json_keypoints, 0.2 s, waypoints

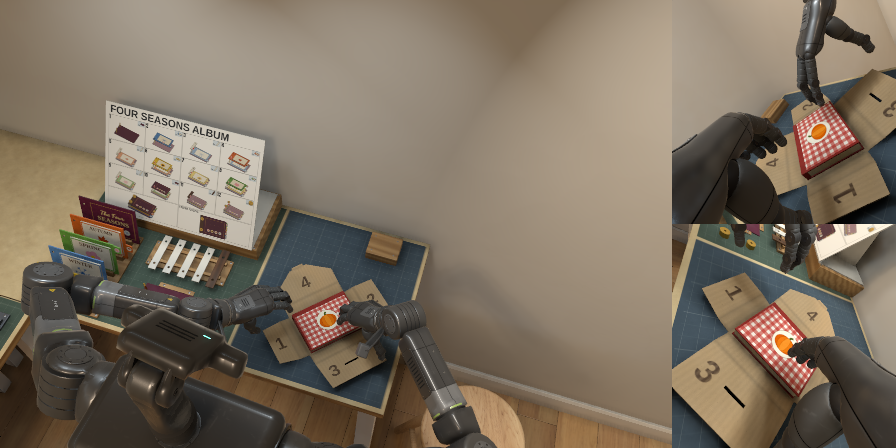R 421 -159 71, -6 -6 -100, 43 90 -8, 96, tips 15 -19 119, 21 113 120, 4 114 121, -13 115 117, -27 110 98. L 383 49 95, 27 -22 -94, -73 58 -35, 75, tips 15 -2 124, 21 -92 125, 4 -92 125, -12 -92 122, -28 -93 108. Camera -206 -307 1473, 54 19 -82, 35 -94 2
{"right": {"points": [428.9, -152.1, 190.4, 396.6, -211.0, 75.3, 446.4, -106.6, 66.3], "thumb": [15.4, -19.3, 118.7], "index": [20.7, 113.2, 120.3], "middle": [4.1, 113.8, 121.3], "ring": [-12.9, 114.8, 117.3], "little": [-27.3, 110.4, 98.0]}, "left": {"points": [350.4, 74.8, 208.1, 348.0, 76.7, 79.0, 417.8, 21.2, 112.0], "thumb": [15.0, -1.8, 124.2], "index": [21.0, -91.9, 125.1], "middle": [4.1, -91.9, 125.3], "ring": [-12.4, -92.4, 121.6], "little": [-27.9, -93.5, 107.6]}}

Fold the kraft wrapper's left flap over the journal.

{"right": {"points": [421.7, -160.1, 192.3, 393.7, -223.8, 78.6, 439.8, -118.0, 67.1], "thumb": [15.4, -19.5, 118.6], "index": [20.6, 113.1, 120.3], "ring": [-12.9, 113.8, 117.3], "little": [-27.9, 112.3, 96.5]}, "left": {"points": [350.5, 75.1, 208.0, 348.2, 76.8, 79.0, 417.8, 21.5, 111.9], "thumb": [15.3, -2.2, 124.2], "index": [21.0, -91.9, 125.0], "middle": [4.1, -92.2, 125.3], "ring": [-12.5, -93.0, 121.6], "little": [-27.2, -93.7, 107.1]}}
